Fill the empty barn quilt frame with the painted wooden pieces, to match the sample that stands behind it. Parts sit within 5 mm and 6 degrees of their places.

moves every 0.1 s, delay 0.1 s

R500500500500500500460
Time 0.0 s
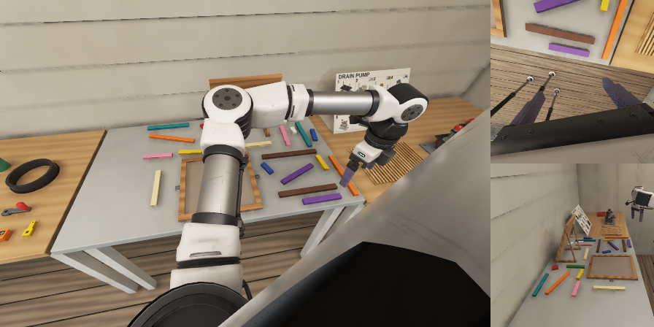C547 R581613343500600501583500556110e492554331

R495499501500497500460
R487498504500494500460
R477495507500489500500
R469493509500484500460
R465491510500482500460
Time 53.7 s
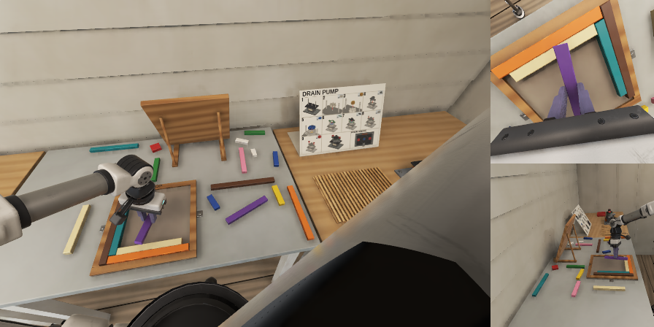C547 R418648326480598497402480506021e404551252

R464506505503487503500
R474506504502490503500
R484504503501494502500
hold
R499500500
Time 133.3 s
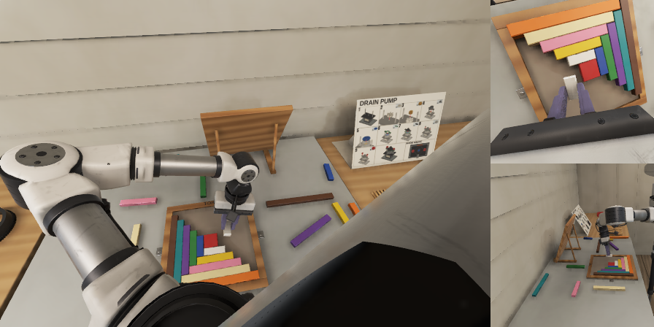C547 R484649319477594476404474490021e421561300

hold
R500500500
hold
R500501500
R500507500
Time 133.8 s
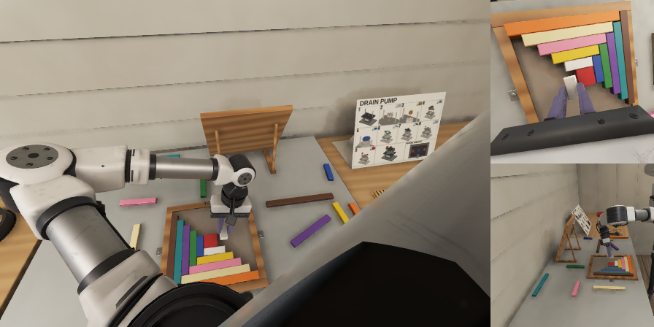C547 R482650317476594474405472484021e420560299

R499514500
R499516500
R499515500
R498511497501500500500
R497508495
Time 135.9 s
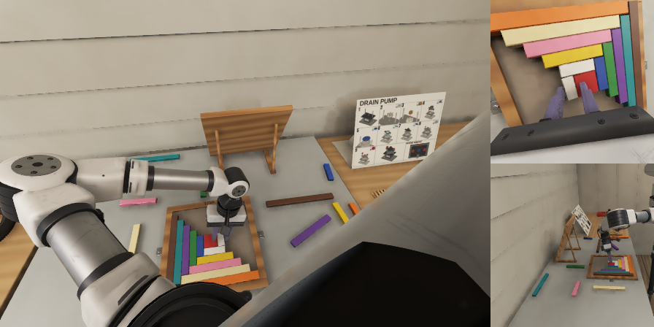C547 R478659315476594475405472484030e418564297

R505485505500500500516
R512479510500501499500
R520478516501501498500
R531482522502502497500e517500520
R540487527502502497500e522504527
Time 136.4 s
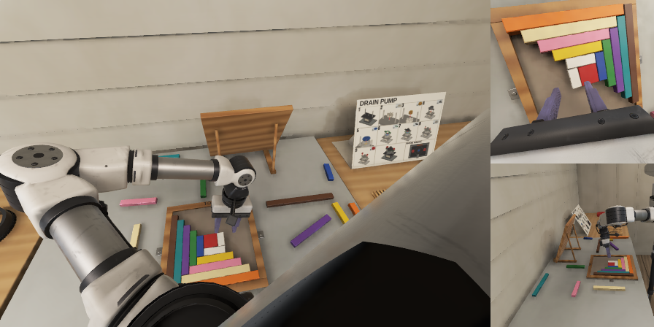C547 R484650319478594476405474485046e421561300

R544492529502503496500e529507531
R544495529502503496500e531508530
R545497529503502497500
R545499530503502497500
R545500530503503496500
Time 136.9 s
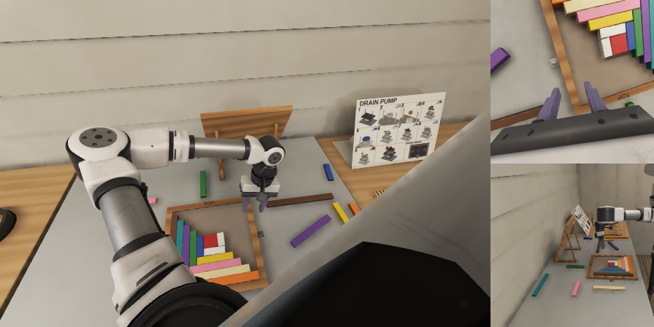C547 R507646335482597481403480488046e437564316

R544500529503503496500
R544500529503503497500
R545501530503503497500
R545502530503503496500
R545502530503502496500
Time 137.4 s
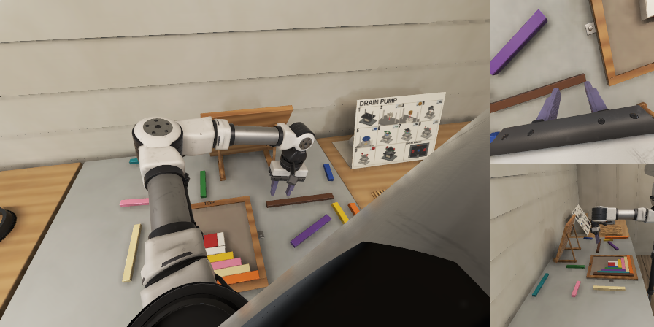C547 R532646351487598486401486493046e458568328

R545502530503502497500
R545503531503503497500
R544504530504503497500
R544505530504503497500
R544505531504503496500
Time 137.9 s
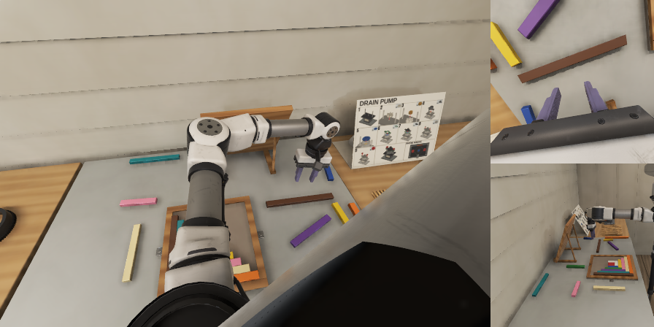C547 R557647368492599491400492497046e482573334

R544506531503503496500
R544508530503502497500
R543511529504502497500
R537515526504503497500
R528518521503502498500
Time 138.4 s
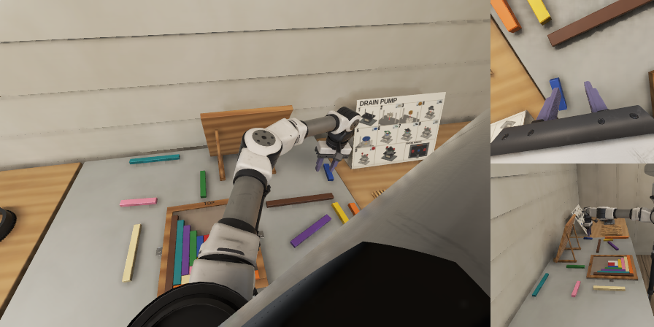C547 R581651384498600497400498502046e511580332

R516519513503501499500
R506518505
R500514502
R499510502
hold
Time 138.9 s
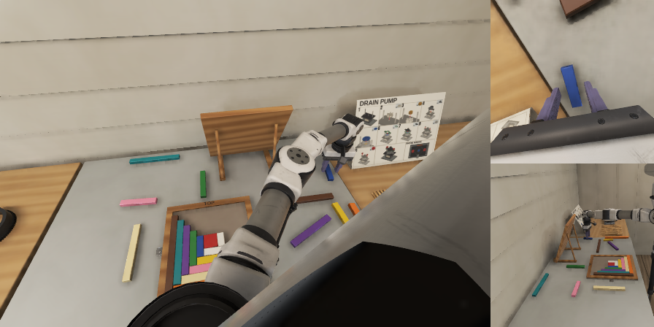C547 R589660389500600500400500504046e527587326

hold
hold
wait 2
R500500500500499500485
R501500500500499500466
hold
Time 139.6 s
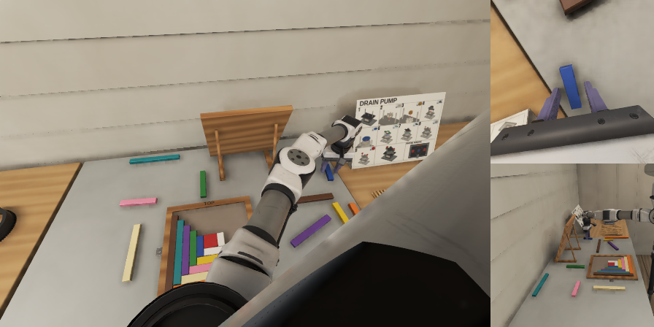C547 R589661390500600500400500504046e527588326

hold
hold
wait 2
R500499500
R500492500
R499483500
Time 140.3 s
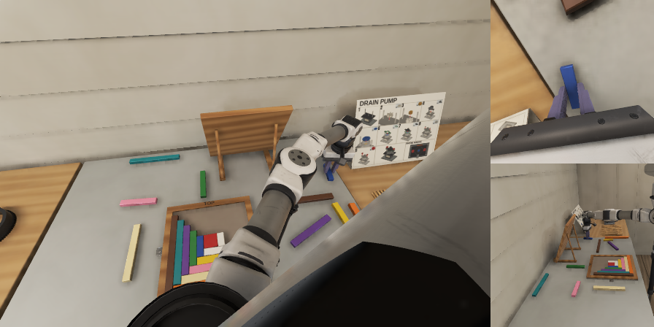C547 R589661390500600500400500504021e527588326

R493475496499504499500
R484472491498509499500
R470476485497512499500
R459482478497514499500
R453488474497515499500
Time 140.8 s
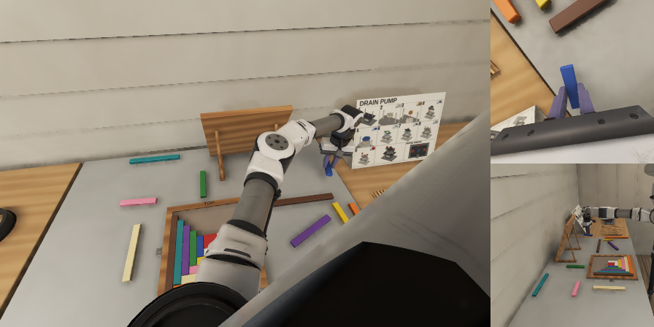C547 R582649386500600499401501515021e511580332

R452492473496516499500
R452495473496516499500
R452497474497516499500
R452498474497515499500
R452499474496515498500
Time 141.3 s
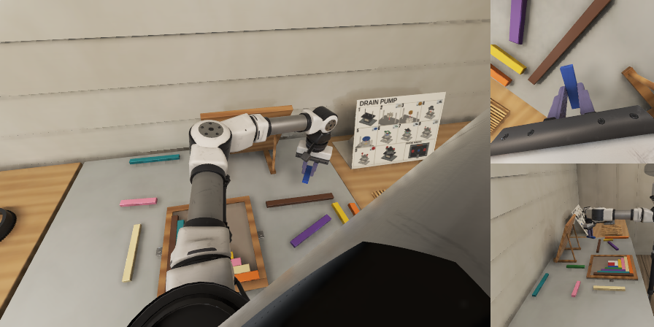C547 R556645372501600494410504543021e477574334

R453500474497516498500
R453500474497516498500e450504482
R452500473497515498500e452502479
R452501473497515498500e454500476
R452501474497516498500e455500473
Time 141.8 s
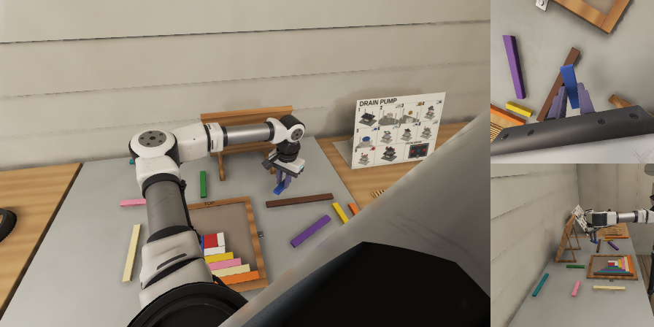C547 R530645357502599489425509566021e449574325

R452501474497516497500e458502471
R452502474497515497500e458501467
R452503474497515497500e461502465
R452502474497515497500e463502462
R452502474497515497500e466501460
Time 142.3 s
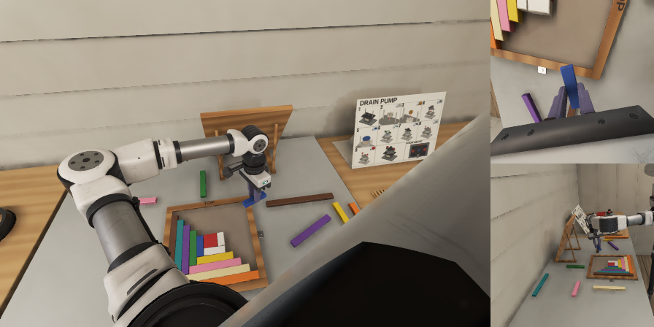C547 R504646343503599483448516584021e426574308

R452504475498515497500e468502457
R453504476498515497500
R459505478498513498500
R465505481498511498500
R473505485498509498500
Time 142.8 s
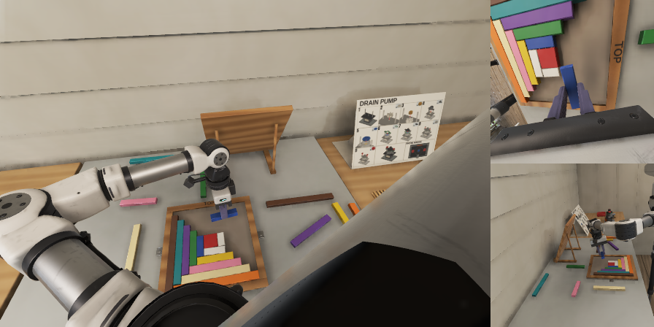C547 R479648329504598478474522594021e409575285

R481504490499506499500
R491503495
R497501498500501500500
R500500500
hold
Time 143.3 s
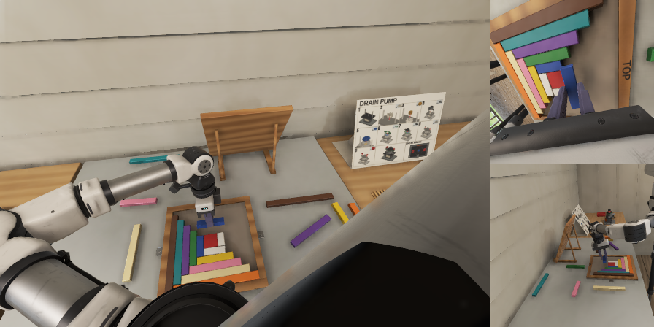C547 R470650324504597476484524596021e405575276

R500501500
R500508499
R501515498
R501517499
R500515499
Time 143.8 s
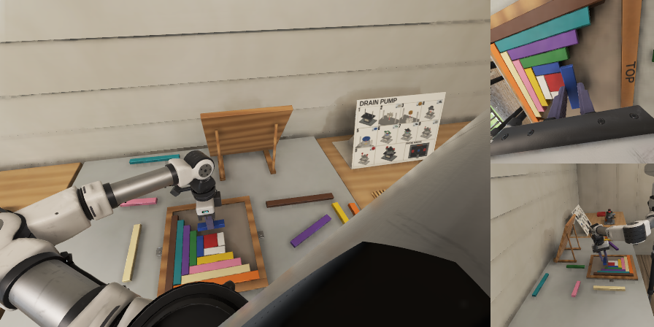C547 R471654324504597476484524596021e405577277

R497511497
R496508496
R497505496
R498503498500500500510
R499502499500500500509
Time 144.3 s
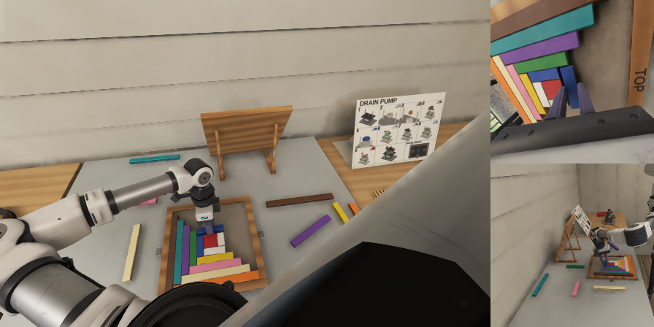C547 R469659322504597476484524596021e405580275

hold
hold
hold
hold
hold
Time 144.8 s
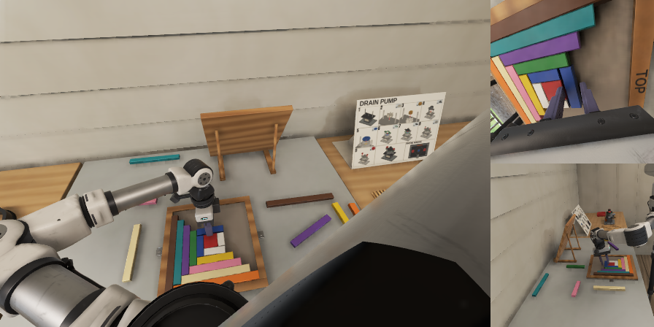C547 R469660322504597476484524596030e405580275

R501499497
R501499495
R501500495
R500500496
R500500498
hold
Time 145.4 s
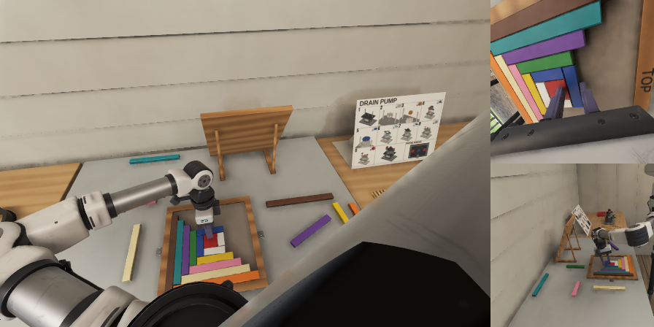C547 R469659320504597476484524596030e404579274

hold
R500500501
R500498503
R499491504
R501484504500501500516
R509479506501506499500
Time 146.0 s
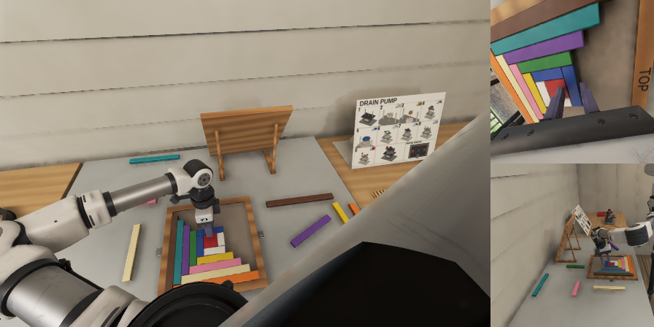C547 R469658321504597476484524596030e404579274

R521477508502511497500
R535481509503515497500e511501527
R547488508503517497500
R552493507503518497500
R553496507504518497500
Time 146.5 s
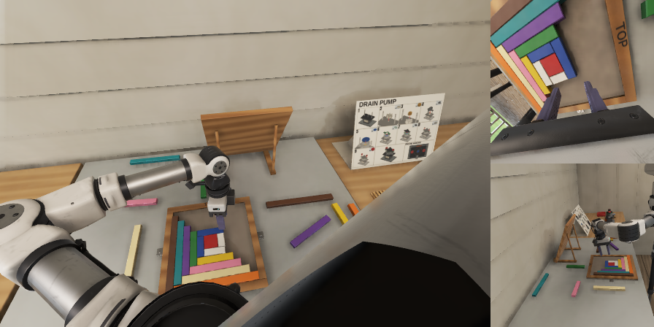C547 R484649325503598480506520598046e409578286

R553498507504518497500
R553499507503518497500
R553500507503518497500
R553501506504518497500
R552501506504519497500
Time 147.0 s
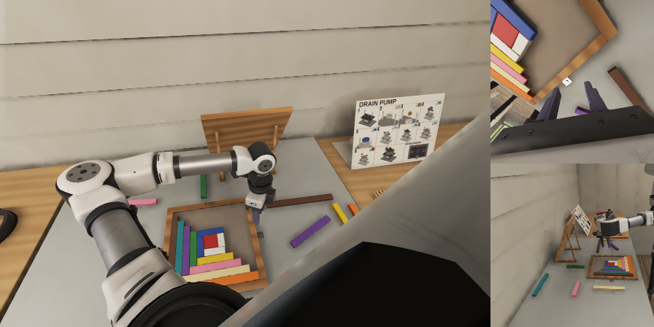C547 R513648329502599485540513591046e427580310

R552501507503519498500
R553502507503518498500
R553502507504518498500
R552502507504518498500
R552503507503518498500e549507518
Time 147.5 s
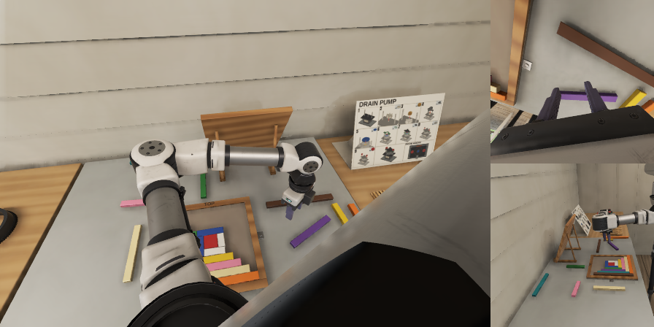C547 R542649333501600491569506572046e453581327

R552505507503518499500
R552506507504518499500
R552507508504519499500
R550510507503518499500
R544514506503516500500
